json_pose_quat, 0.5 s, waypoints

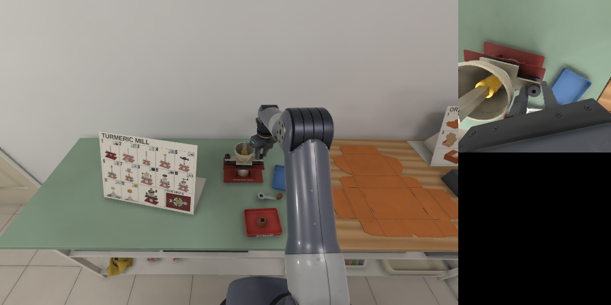R 654 84 130, 0 1 -100, 59 -81 -1, 30. Base. Camera 23 162 781, 70 7 -71, 11 -99 0
{"arm": {"position": [0.654, 0.084, 0.130], "rotation": [0.005, -0.951, -0.309, -0.003], "gripper": 0.030}, "base": [0.000, 0.000, 0.000]}

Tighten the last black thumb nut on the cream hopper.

{"arm": {"position": [0.654, 0.085, 0.131], "rotation": [0.002, -0.706, -0.708, -0.005], "gripper": 0.010}}
